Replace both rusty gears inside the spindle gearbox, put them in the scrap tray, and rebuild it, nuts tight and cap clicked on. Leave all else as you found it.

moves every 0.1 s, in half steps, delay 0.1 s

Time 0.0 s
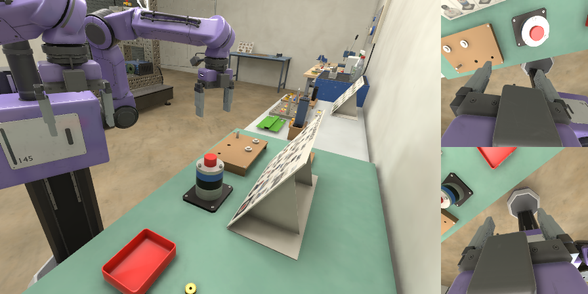C528 R433551359500600500422500437094e354523345 L499559420500600500422500438094e416506433

hold
R500496500 L500496500
R500484500e500486500 L500484500e500486500
R500468500e500468500 L500468500e500468500
R500452500e500452500 L500452500e500452500
R498440500e500444504 L498440500e500446502
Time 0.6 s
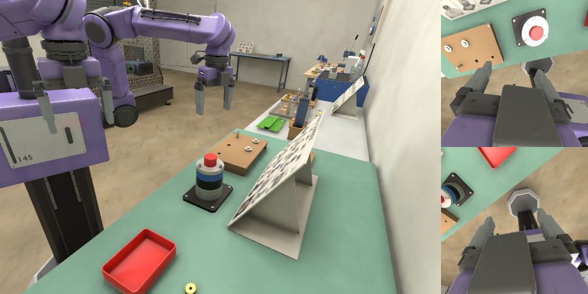C528 R433549359500600500422500437094e355520345 L499556420500600500422500438094e416504433

R498438500e500444506 L498438500e500446502
R500442500e500446504 L500440500e500448502
R500444500e502448502 L500444500e500448500
R500446500e500448500 L500446500e500448500
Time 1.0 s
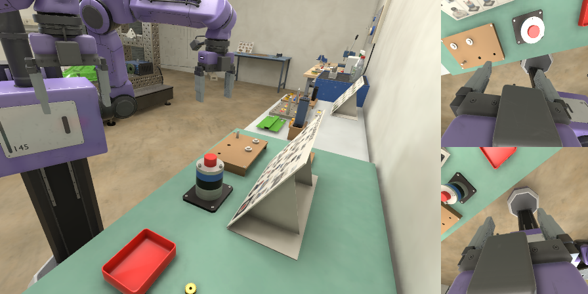C528 R433539359500600500422500437094e355511346 L499546420500600500422500438094e416495434

R500446500e500448500 L500446500e500448500
R500450500e500448498 L500450500e500448500
R500448500e500448500 L500448500e500448500
R500450500e500448500 L500450500e500448500
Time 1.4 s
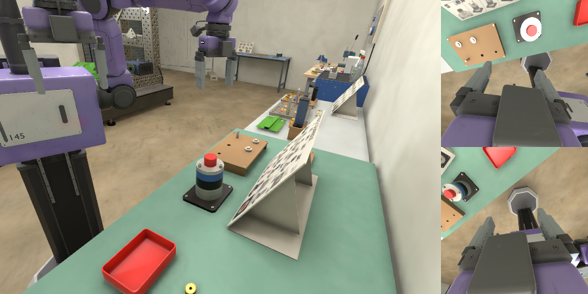C528 R433529359500600500422500437094e355502346 L499537420500600500422500438094e416486434

R500454500e498450496 L500454500e500448498
R500466500e498456490 L500466500e498452496
hold
hold
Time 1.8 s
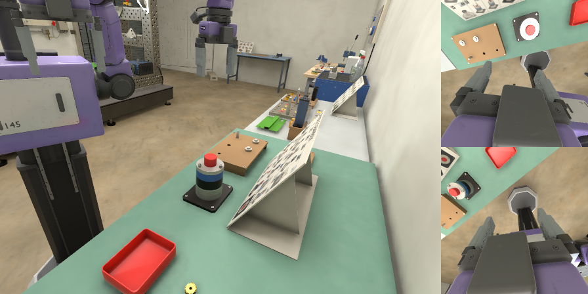C528 R433522359500600500422500437094e355493345 L499529420500600500422500437094e416477433

L500498500
hold
hold
hold
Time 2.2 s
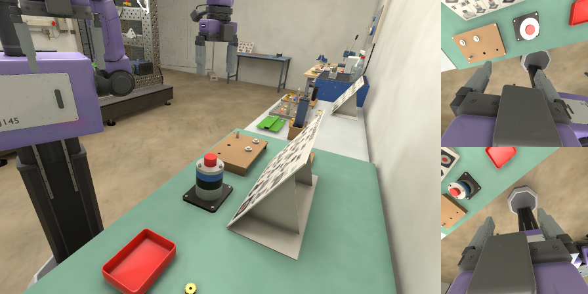C528 R433521359500600500422500437094e355492345 L499528420500600500422500438094e416475433

B501500503
B504500512
B509500524
B514500537
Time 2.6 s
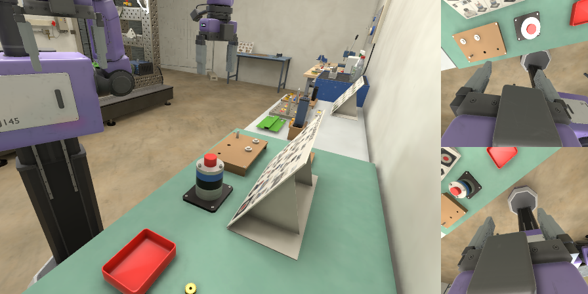C528 R435521360500600500423500436094e356492344 L499528422500600500423500436094e417475433

R506500500 L504502502 B518501548
B521501558
R502500504 B524501564
B527502570
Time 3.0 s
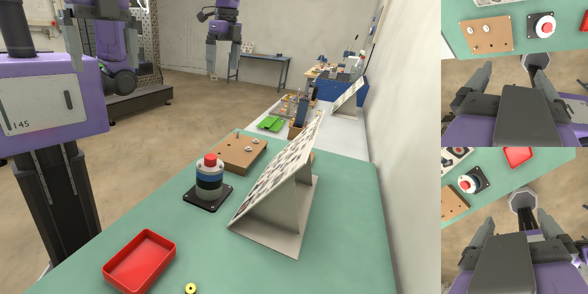C528 R450521367500600500434500425094e372492340 L505528438500600500434500425094e420475437

R500500502 L500500502 B529502577
B530502579
B530502579
B529502578
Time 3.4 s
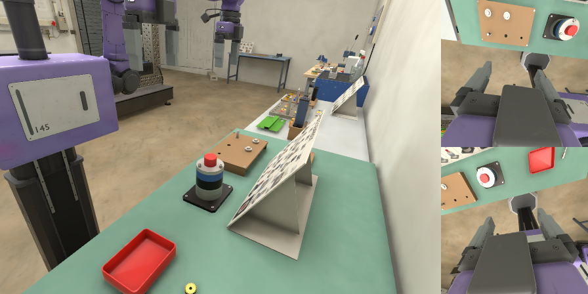C528 R470521382500600500452500412094e399492338 L507528463500600500452500412094e425475443

B528502575
B527502569
B524502563
B520501554
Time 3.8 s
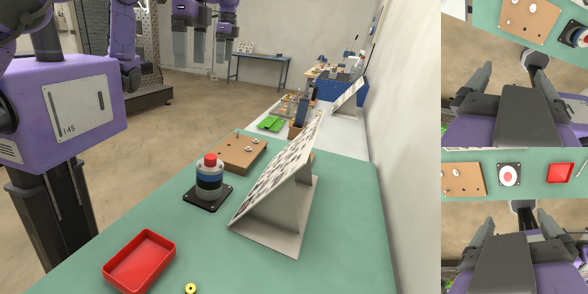C528 R485521400500600500472500404094e426492342 L504528488500600500472500404094e428475450

L498498498 B517501543
R496498498 B513501533
L498498496 B508501522
B503500509
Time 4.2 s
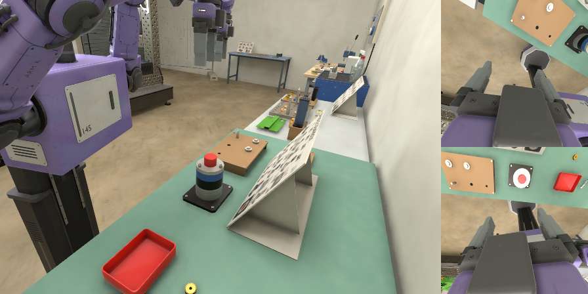C528 R492521412500600500484500401094e443492348 L500528501500600500484500401094e430475455

R496498496 L500498496
hold
hold
L500500500
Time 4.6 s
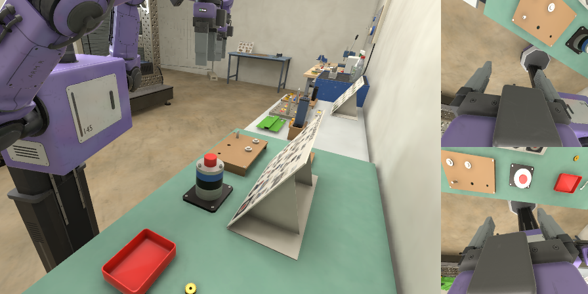C528 R492521412500600500485500401094e444492348 L500528501500600500485500401094e430475455

hold
hold
hold
hold
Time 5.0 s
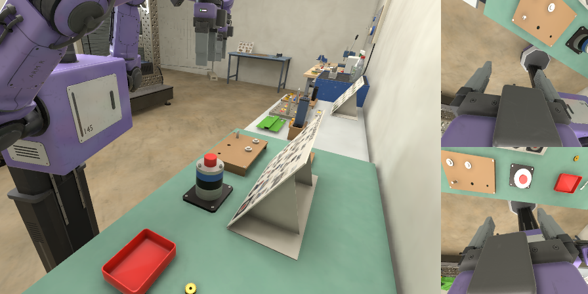C528 R492521412500600500485500401094e444492348 L500528501500600500485500401094e430475455

hold
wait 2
R506510496
R520540484496500498500
R541586469492502496500e521520468
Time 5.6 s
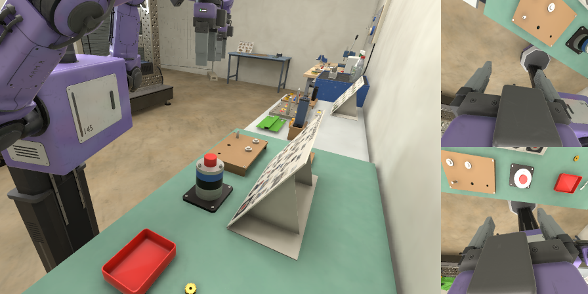C528 R493521412500600500485500401094e444492348 L500528501500600500485500401094e430475455

R555638455492502494500e529532453
R555682447494500494500e535542439
R539708447e537554431
R513710454504498502500e535556431
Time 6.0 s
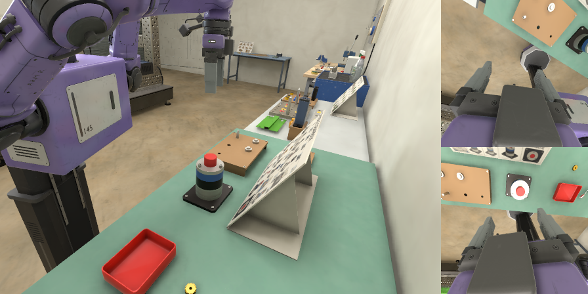C528 R501541406503600496484496401094e449497341 L500528501500600500485500401094e430475455

R487692466508500504500e529554439
R472650477510500506500e519542450
R474594487
R486544494
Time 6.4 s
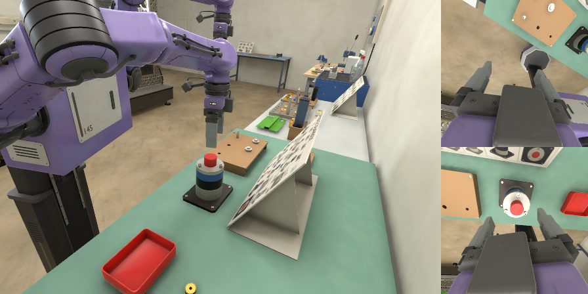C528 R501574399501600498485498401094e454506331 L500528501500600500485500401094e430475455

hold
R498502500
hold
hold
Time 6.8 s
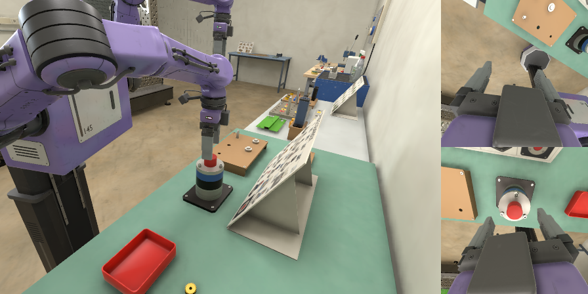C528 R499580398500600500485500401094e455508329 L500528501500600500485500401094e430475455

hold
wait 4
R500504500500500500462
R500522500
R500542500
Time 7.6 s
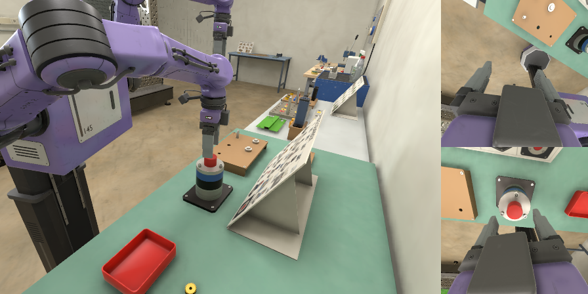C528 R499580398500600500485500401061e455508329 L500528501500600500485500401094e430475455

R500550500
R502544500
R500528500
hold
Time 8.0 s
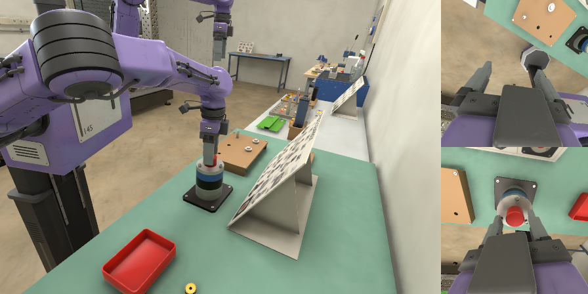C528 R499588398500600500485500401056e457511329 L500528501500600500485500401094e430475455

hold
R500500498
R500500498500500500460
R500500500500500500460
